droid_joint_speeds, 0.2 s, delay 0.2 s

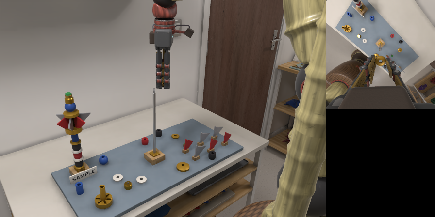R joints -1 4 15 87 0 73 -48, 573 7 1130, 0 0 -100, 75 -66 0, 34. Torso joints 133. Base. Camera -172 520 1471, 74 -51 -44, -56 -83 1

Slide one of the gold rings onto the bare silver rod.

[-0.04, 0.04, 0.03, 0.00, 0.00, -0.07, 0.04, 0.76, 0.000, 0.000, 0.000, 0.00]
